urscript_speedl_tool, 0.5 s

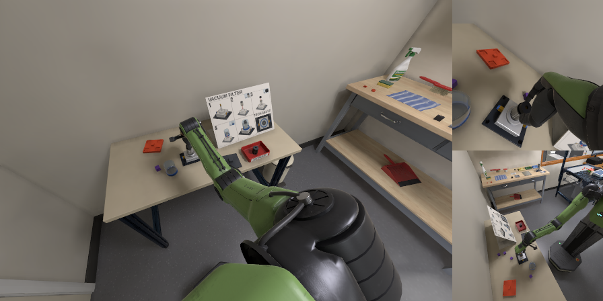R -202 594 572, 0 100 0, -42 0 91, 18, tips 14 24 125, 16 68 126, 7 45 69, -10 41 62. Head -38 48. Camera 1544, 0 74 67, 100 0 0

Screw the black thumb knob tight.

speedl(in_tool([0.000, 0.000, 0.000, 0.00, 0.00, 0.00]), a=5)
rq_move(255)
set_thumb([-0.016, 0.029, -0.002])
set_index([0.019, -0.027, -0.004])
set_middle([0.000, 0.000, 0.002])
set_ring([0.000, 0.000, 0.000])
set_head([0.00, 0.00])
